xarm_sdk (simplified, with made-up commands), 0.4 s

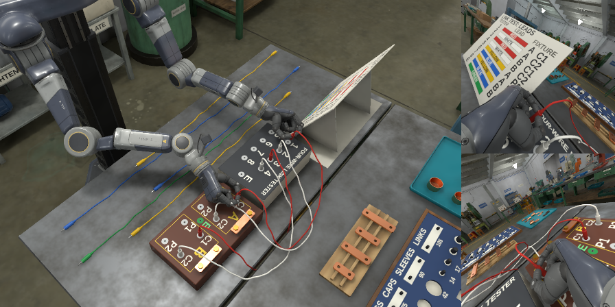R 762 -29 86, 71 52 -47, 59 -81 0, 0, tips 18 36 106, 18 57 108, 6 45 63, -10 43 55, -22 42 50. L 757 244 113, 81 -35 -46, -40 -92 0, 1, tips 17 -35 106, 19 -57 107, 6 -46 63, -10 -43 55, -22 -42 50. Base. Camera 1149 -499 1058, -42 46 -78, 74 67 -1
right.set_servo_cartesian([761.6, -28.7, 86.3, -179.9, -61.9, 36.3])
right.set_gripper_position(0)
right.move_thumb(17.7, 36.1, 105.7)
right.move_index(18.4, 56.9, 107.8)
right.move_middle(6.0, 45.2, 62.7)
right.move_ring(-10.1, 43.2, 55.2)
right.move_little(-22.0, 42.1, 50.3)
left.set_servo_cartesian([757.3, 244.2, 113.4, -179.7, -62.4, -23.8])
left.set_gripper_position(6)
left.move_thumb(17.5, -35.5, 105.5)
left.move_index(18.6, -56.8, 107.0)
left.move_middle(6.3, -45.5, 62.6)
left.move_ring(-9.9, -43.3, 55.3)
left.move_little(-22.1, -42.4, 50.1)
base.move(0.0, 0.0, 0.0)

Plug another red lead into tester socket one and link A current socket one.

right.set_servo_cartesian([761.5, -28.6, 83.2, -180.0, -61.7, 36.4])
right.move_thumb(18.7, 45.1, 101.7)
right.move_index(20.4, 47.9, 102.8)
right.move_middle(6.0, 45.2, 62.8)
right.move_ring(-10.2, 43.4, 54.9)
right.move_little(-21.4, 41.3, 50.2)
left.set_servo_cartesian([756.6, 244.5, 110.9, -179.7, -62.3, -23.8])
left.set_gripper_position(0)
left.move_thumb(17.6, -41.5, 103.6)
left.move_index(20.6, -48.7, 101.0)
left.move_middle(6.3, -45.5, 62.7)
left.move_ring(-9.9, -43.4, 55.0)
left.move_little(-21.5, -41.7, 50.3)
base.move(0.0, 0.1, 0.0)
